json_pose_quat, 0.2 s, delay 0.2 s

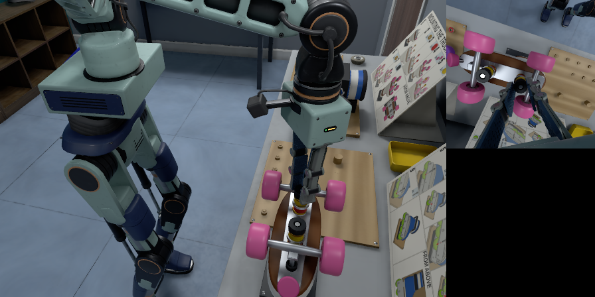R 501 -300 251, 0 0 -100, -46 89 -1, 25. Base. Camera 462 -741 684, -17 76 -63, 98 18 -4
{"arm": {"position": [0.501, -0.300, 0.251], "rotation": [0.002, -0.235, 0.972, -0.002], "gripper": 0.025}, "base": [0.000, 0.000, 0.000]}

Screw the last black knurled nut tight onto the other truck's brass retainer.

{"arm": {"position": [0.502, -0.301, 0.251], "rotation": [0.002, 0.188, 0.982, -0.003], "gripper": 0.000}}
